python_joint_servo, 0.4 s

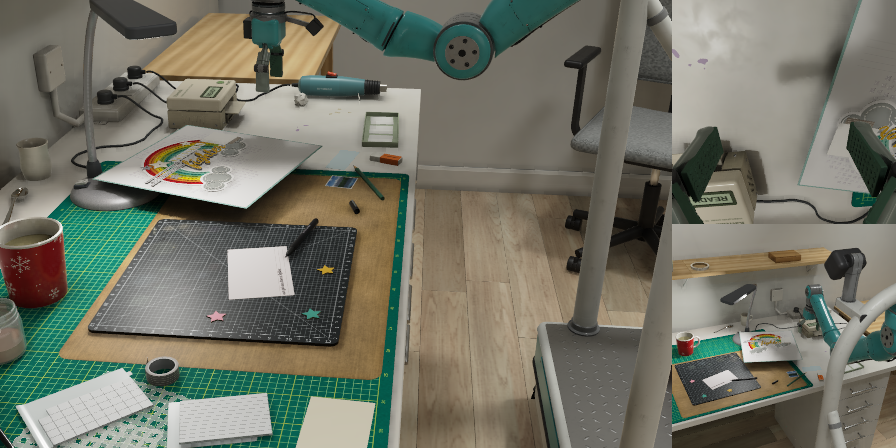R joints 8 45 71 0 -115 -3, 1016 -94 873, 2 0 -100, 7 100 0, 96. Camera 713 1448 1344, 10 -89 -45, -99 -11 0
arm.servo_j([0.133, 0.782, 1.240, 0.006, -2.001, -0.059])
arm.gripper.move(0.096)

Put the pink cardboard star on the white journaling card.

arm.servo_j([0.005, 0.750, 1.298, 0.026, -1.970, 0.379])
